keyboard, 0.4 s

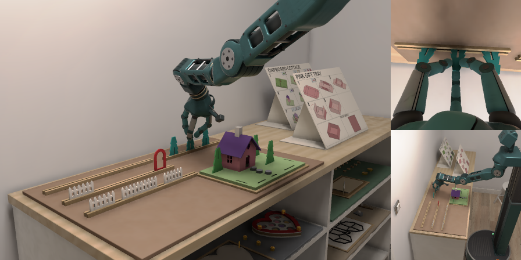R -15 316 1282, -23 91 35, -94 -12 -32, 18, tips 0 -17 153, 15 9 153, -15 9 153. Base. Camera 1193, 0 23 97, 100 1 0

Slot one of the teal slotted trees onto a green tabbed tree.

> f3 s1 x18 thumb 0 6 0 index -5 -3 0 middle 1 -1 -1
